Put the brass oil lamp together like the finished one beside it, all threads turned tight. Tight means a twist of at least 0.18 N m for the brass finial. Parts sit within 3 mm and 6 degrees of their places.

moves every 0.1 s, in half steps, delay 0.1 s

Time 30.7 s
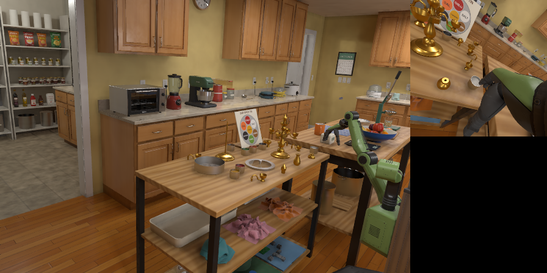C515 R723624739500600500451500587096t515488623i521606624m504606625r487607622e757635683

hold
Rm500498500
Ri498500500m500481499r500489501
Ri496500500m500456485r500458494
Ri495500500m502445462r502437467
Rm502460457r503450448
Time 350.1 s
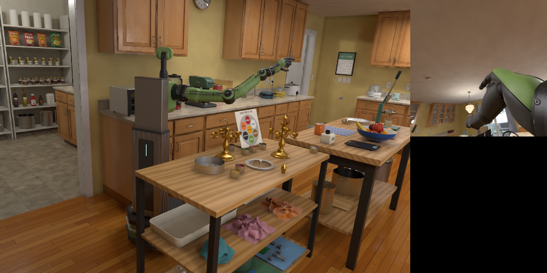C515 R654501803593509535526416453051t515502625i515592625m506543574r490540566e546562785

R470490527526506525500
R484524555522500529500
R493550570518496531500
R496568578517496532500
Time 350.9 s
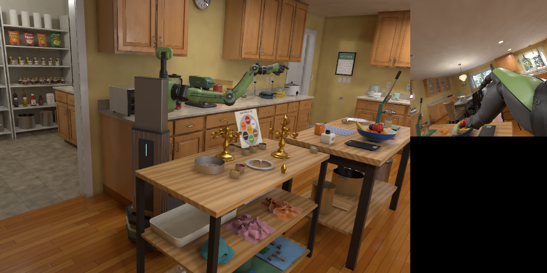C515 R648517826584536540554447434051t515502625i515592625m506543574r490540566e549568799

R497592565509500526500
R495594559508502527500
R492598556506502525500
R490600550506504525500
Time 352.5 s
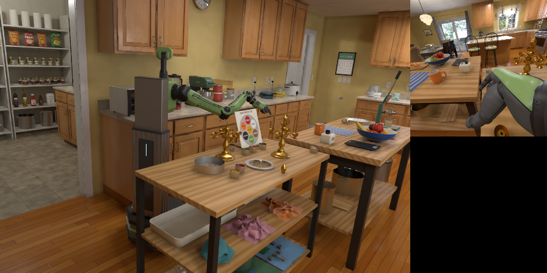C515 R631603855556576532554496416051t515502625i515592625m506543574r490540566e544597811

R456602491496518518500
R455600486496518518500
R454596482495518516500
R452590479494518515500
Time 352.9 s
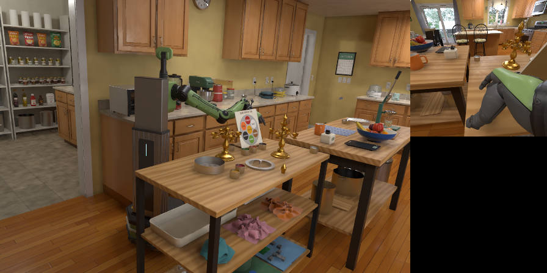C515 R622625852550584523543500410051t515502625i515592625m506543574r490540566e540605810

R454578479495518514500
R471548484
hold
R499500498
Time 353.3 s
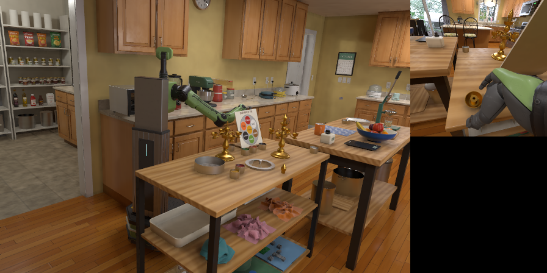C515 R614638848546587516534500406051t515502625i515592625m506543574r490540566e536611809

hold
hold
hold
R498500501500500500500
hold
hold
R500500500
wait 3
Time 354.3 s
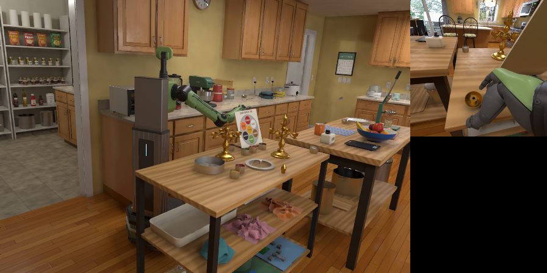C515 R614638848545588516534500406051t515502625i515592625m506543574r490540566e536611809

R521516484500502500500
R539532468500504500500
R536542471
R518540484500498500500
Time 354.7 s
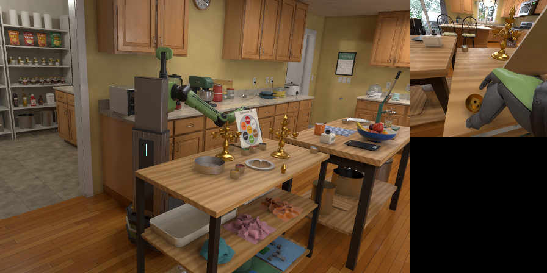C515 R619642844545588515532500405051t515502625i515592625m506543574r490540566e536610809

R505534494500496500500
R499526498500496500500
R498516501
R500506500
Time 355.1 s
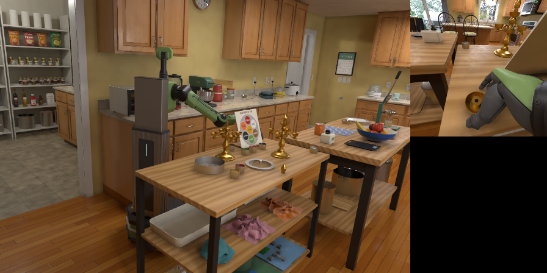C515 R621649843545588516534500406051t515502625i515592625m506543574r490540566e536611809

hold
Rt500503500i500496500
Rt500504500i500495500
Rt500504500i500495500
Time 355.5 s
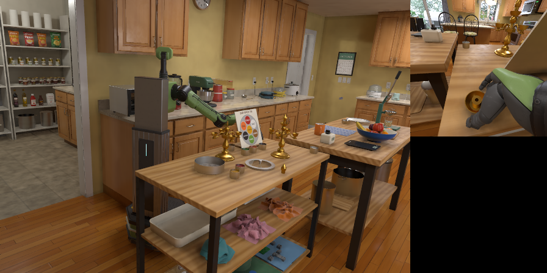C515 R621649843545588516534500406047t515504625i515589625m506543574r490540566e535612809

Rt500504500i500495500
Rt500504500i500495500
Rt500504500i500495500
Rt500504500i500495500
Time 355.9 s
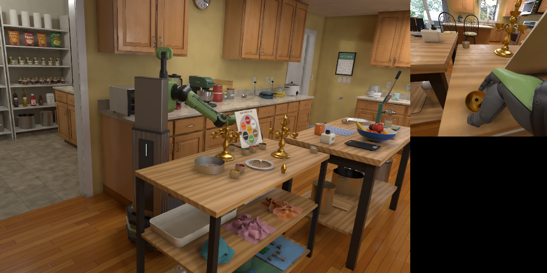C515 R621649843545588516534500406041t515508625i515583625m506543574r490540566e535612809

Rt500503500i500495500
Rt500504500i500495500
Rt500504500i500495500
Ri500500499
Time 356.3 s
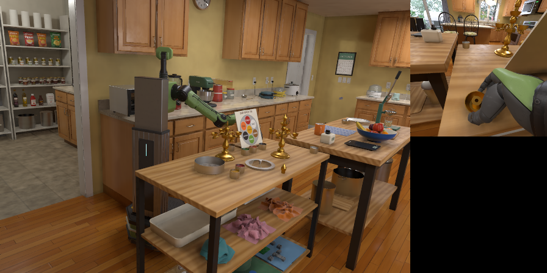C515 R621649843545588516534500406034t515512625i515578626m506543574r490540566e535612809

Rt500502500i500497500
Rt501506499i501493499m500500498r500500498
Rt501510499i501487499m500500497r500500497
Rm500500497r500500497
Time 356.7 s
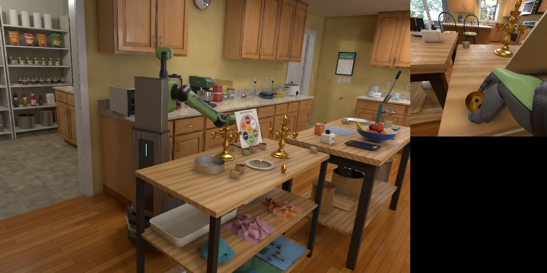C515 R621649843545588516534500406032t515513624i515577625m506543573r490540565e535612809

Rt501512499i501487498m501500497r500500497
Rm501500497r500500497
Rm500500497r500500497
Rm500500497r500500497
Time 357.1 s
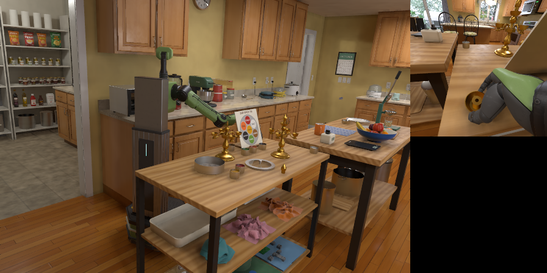C515 R621650843545588516534500406032t515513624i515576625m507543569r490540561e535612809

R498496501
R498482501500502500500m500500497r500501497
R500464503500504500500
R502442506500504500500
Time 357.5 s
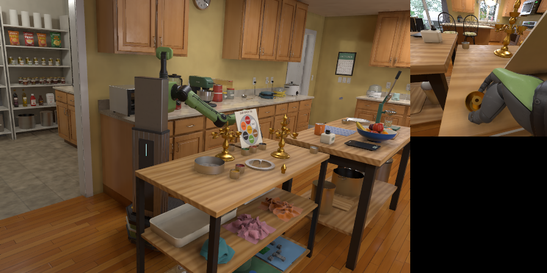C515 R621647843545588516534500406032t515513624i515576625m506544566r490541557e536611809

R502426513500500500500m500501498r500501499
R510414533500488500500
R516410551503474500500
R518408564502466499500
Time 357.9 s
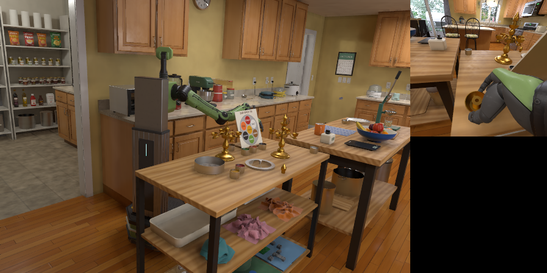C515 R622632847544588518538500407032t515513624i515576625m506544563r490542556e538607811

R518408567500462500500
R514408565499462498500
R510406563499462498500
R504404565499462498500
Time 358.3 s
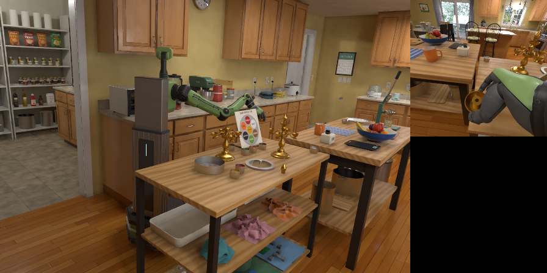C515 R625614861538588529561500420032t515513624i515576625m506545563r490542556e541601818

R498406567500464500500
R486410568500464500500
R476412571498464501500
R467416572498464501500
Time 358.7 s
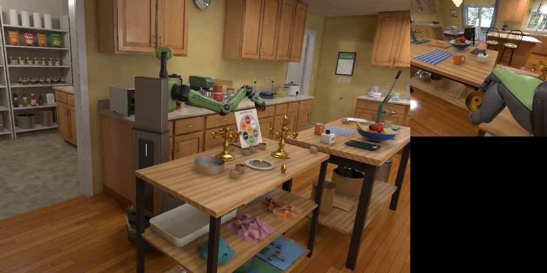C515 R623595875529588537579500439032t515513624i515576625m506545563r490542556e543593828

R461420572500466500500
R453424570500468500500
R447426570500468503500
R442428569500468503500
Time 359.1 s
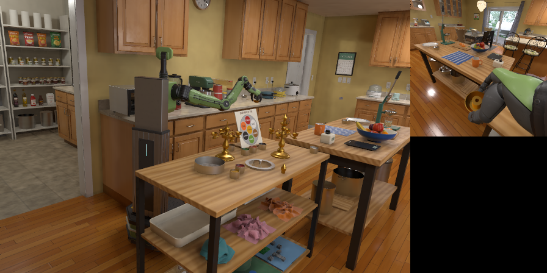C515 R614579889519589542591500459032t515513624i515576625m506545563r490542556e542586839

R438430564501470502500
R441438555500474500500
R448448544500478500500
R469470526500486500500
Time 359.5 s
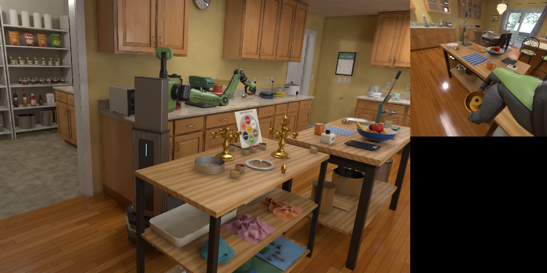C515 R601564902508589545598501480032t515513624i515576625m506545563r490542556e538578851

R488488511
hold
hold
R500498500
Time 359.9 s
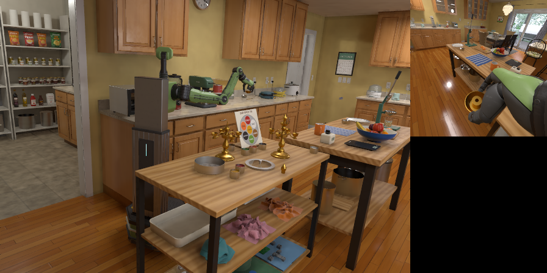C515 R599563904507589545598501483032t515513624i515576625m506545563r490542556e538577852

hold
B498500499
B494500498
B486500495
B478500492
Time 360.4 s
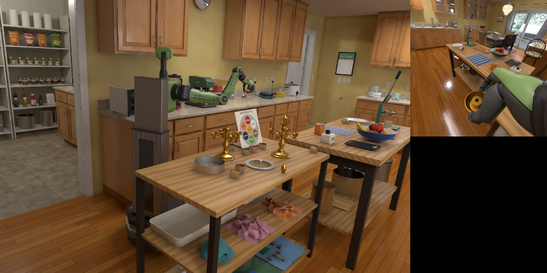C515 R599563902507589545598501482032t515513624i515576625m506545563r490542556e537577851

B470500488
B464501485
B457501482
B451501482
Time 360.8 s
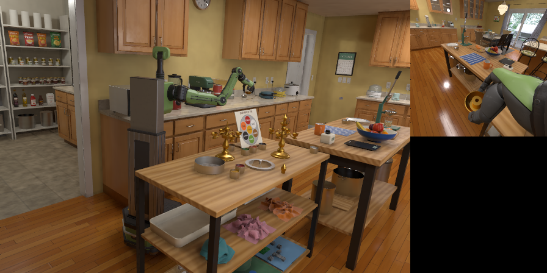C515 R597563884509589545598501479032t515513624i515576625m506545563r490542556e534577838

B445501481
R498496497 B439501478
B435502476
B431502474
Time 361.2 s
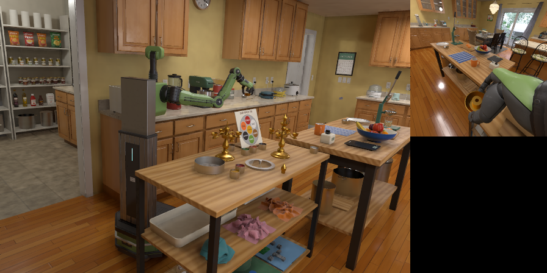C515 R590563853512589544596501473032t515513624i515576625m506545563r490542556e525577811

B429502473
R497498500 B426502474
B425502473
B423502473
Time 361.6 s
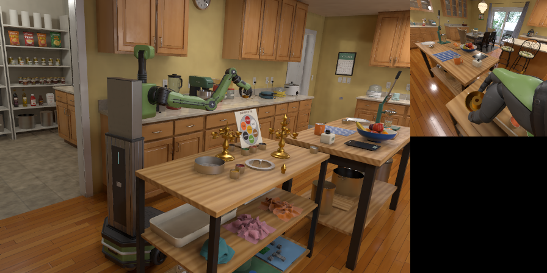C515 R580563812515589543594501466032t515513624i515576625m506545563r490542556e512577777

B423502472
B425502472
B427502473
B429502474
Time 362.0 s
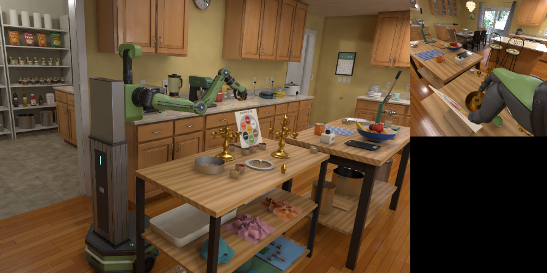C515 R565563770519589542591501458032t515513624i515576625m506545563r490542556e495577741

B431502475
B435502477
B440501479
R500500503 B446501481
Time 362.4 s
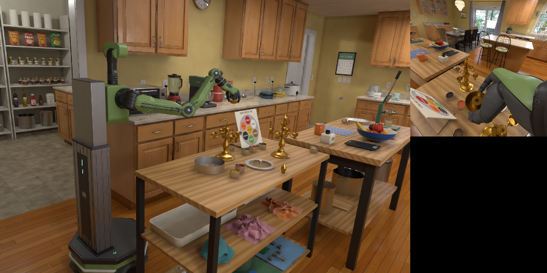C515 R549563735522589540587501452032t515513624i515576625m506545563r490542556e476577710

B452501482
R501502504 B458501484
B464501487
R500500503 B471501490
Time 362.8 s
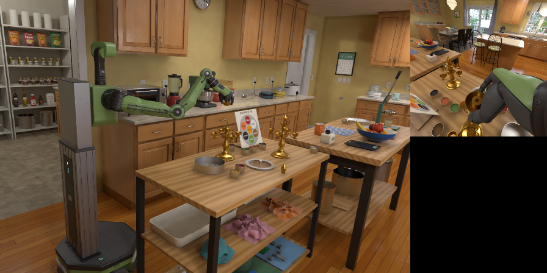C515 R537563711524589539585501447032t515513624i515576625m506545563r490542556e462577689

B479500493
B486500496
hold
hold
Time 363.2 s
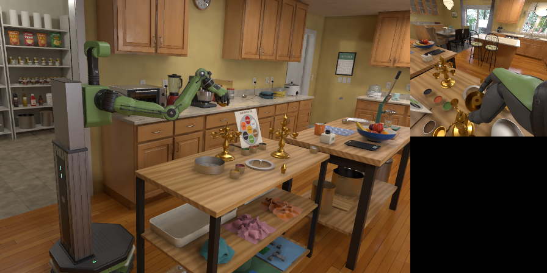C515 R531563703524589539584501446032t515513624i515576625m506545563r490542556e455577680

hold
hold
hold
hold
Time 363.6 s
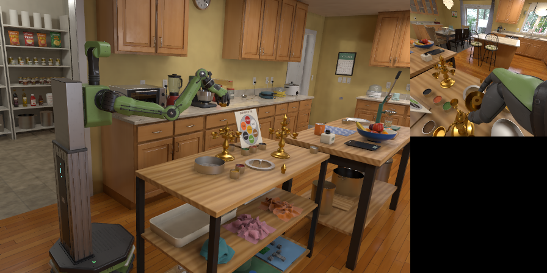C515 R531563703524589539584501446032t515513624i515576625m506545563r490542556e455577679

hold
hold
hold
hold
hold
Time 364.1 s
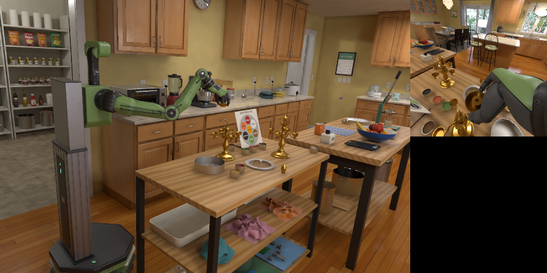C515 R531563702524589539584501446032t515513624i515576625m506545563r490542556e455577679

R501526502500504500500
R504554502499508498500
R504572502499512498500
R503572500500512497500
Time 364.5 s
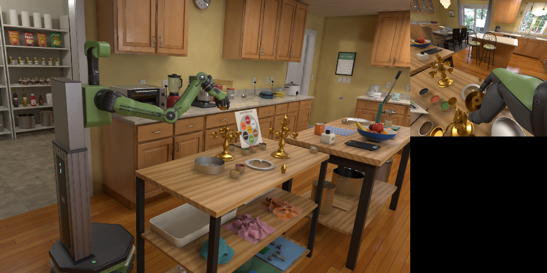C515 R532570703526589537582500443032t515513624i515576625m506545563r490542556e454581678

R500564500500510497500
R497552500500508497500
R497530500
Rt500513499r500501500
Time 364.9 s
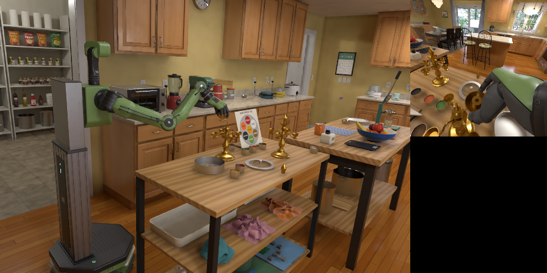C515 R532583702530588536578499437032t515513624i515576625m506545563r490542556e451592675

hold
hold
hold
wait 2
R518500524500490500500
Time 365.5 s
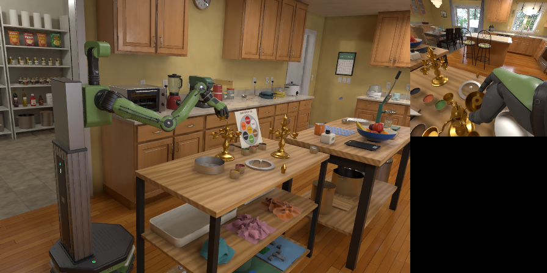C515 R532583702530588536578499437032t514513624i515576625m506545563r490543556e451593674

R536502545500482500500
R540502553500480500500
R532502543499484498500
R523506530499488498500
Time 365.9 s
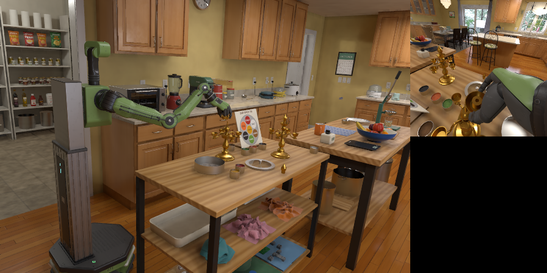C515 R538584709526588539583499445032t514513624i515576625m506545563r490543556e452589680

R514510519
R507512510502498499500
R504512505
R501514502500502500500
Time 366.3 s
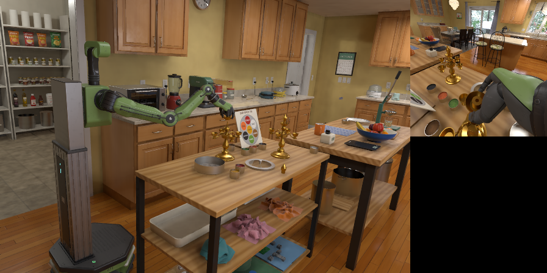C515 R541586714525588540586499449032t514513624i515576625m506545563r490543556e452587683

R500514500
R499514498
R497512500
hold
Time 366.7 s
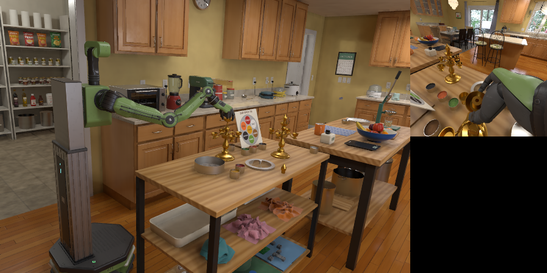C515 R541589714525588540586499449032t514513624i515576625m506545563r490543556e451589682

R500502500t502513499
R500500500
hold
R498500501
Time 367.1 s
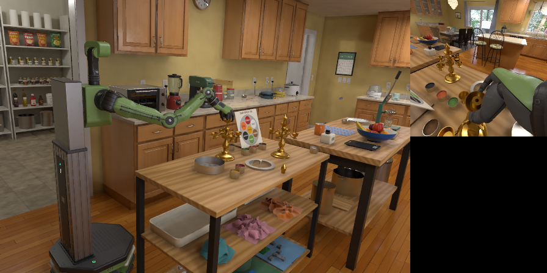C515 R541590714525588540586499449032t515513624i515576625m506545563r490543556e451590682

R498512501500502500500
R497524500
R499528498500502500500
R500522500
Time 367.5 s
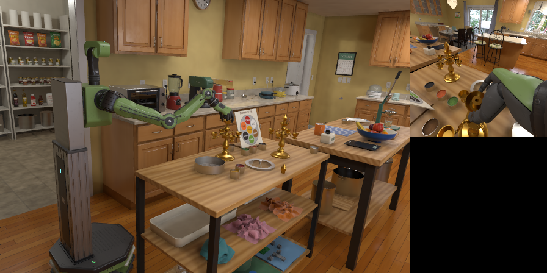C515 R541593714525588539585499448032t515513624i515576625m506545563r490543556e451591682

R500518500500502500500
R498514501
R498508501
hold
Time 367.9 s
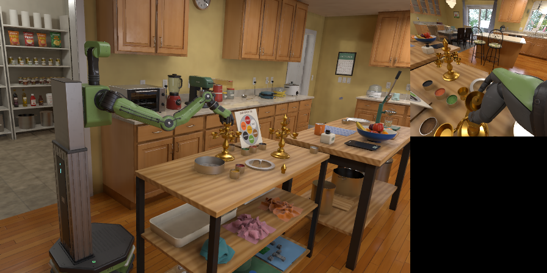C515 R541597714526588539585499447032t515513624i515576625m506545563r490543556e450594681

hold
R500500500
hold
R500500500
hold
R502500499
hold
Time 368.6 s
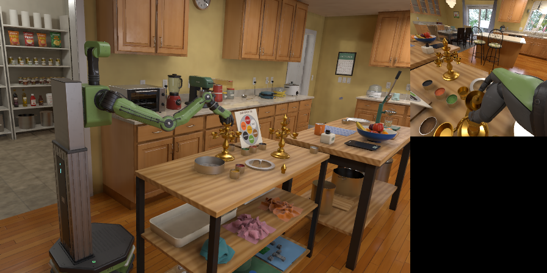C515 R541597714526588539585499447031t515514625i515575625m506545563r490543556e450594681

R500500500
hold
Rt501506499i501495499
Rt500499500i500499500
Rt500498500i500501500
Rt500497500i500503500
Rt500497500i500504500
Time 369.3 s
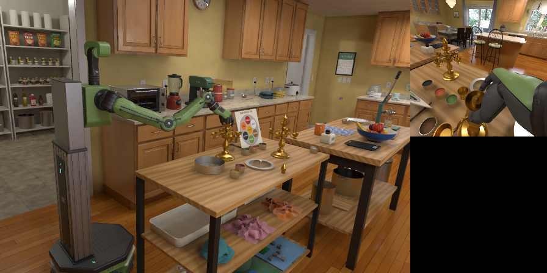C515 R541597714526588539585499447033t515512624i515576625m506545563r490543556e450594681

Rt500493500i500509500m500499503r500499502
Rt500489500i500514500m500500506r500498506
Rt500492500m500499507r500497507
Rm500500506r500498506
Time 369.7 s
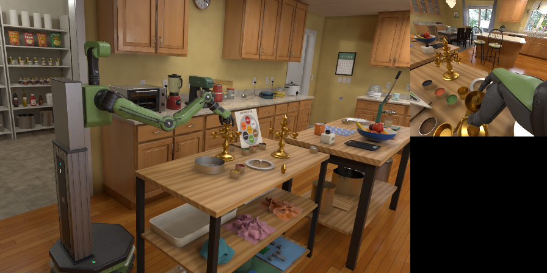C515 R541597714526588539585499447045t515505625i515586625m506544566r490542558e450594681

Rm500500505r500499504
hold
Rr500500502
Rm500500501
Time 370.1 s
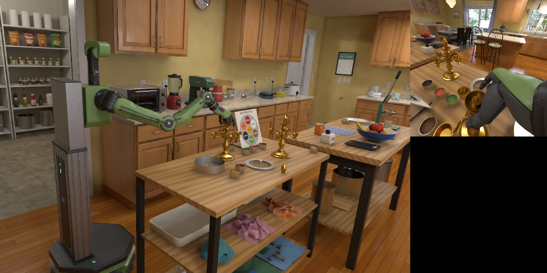C515 R541597714526588539585499447052t515501624i515592625m506544574r490540566e450594681

hold
R498492497
R493476490500502500500
R485464476500506500500
R473462460500512500500
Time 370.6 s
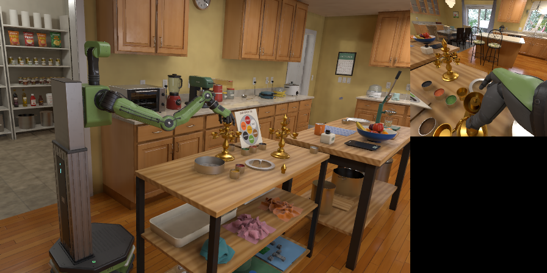C515 R540594713526588539584499446052t515501624i515592625m506544574r490540566e450594681

R474474462500512500500
R486488478500508500500
R496498495
hold
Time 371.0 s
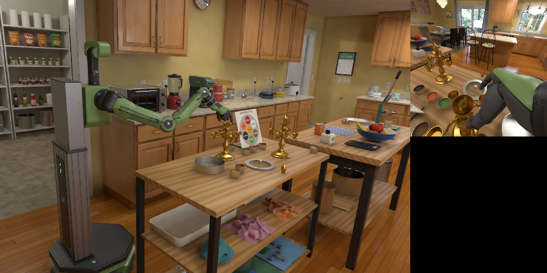C515 R537590706529588537580499440052t515501624i515592625m506544574r490540566e450594677

hold
hold
hold
hold
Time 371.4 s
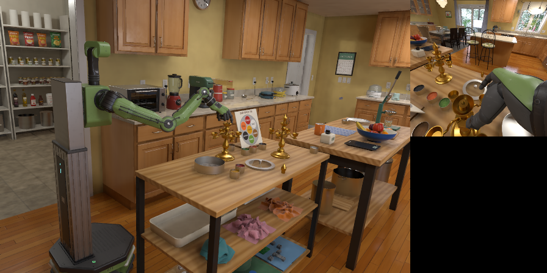C515 R537590707529588537580499441052t515501624i515592625m506544574r490540566e450594677

hold
Ri500501500m500500501
Rt500497500i502505500m499501511
Rt500492500i505508501m498514535
Rt500489499i506508500m499537546
Rt500491499i506508499m501557536
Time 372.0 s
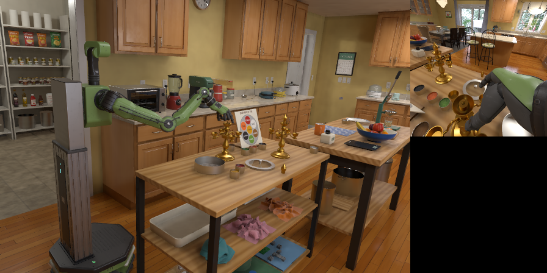C515 R537590707529588537580499441065t515495625i518600626m505549600r490540566e450594677

Rm502548515
Rm501527502
Ri501503499m500510499
Rt500499500
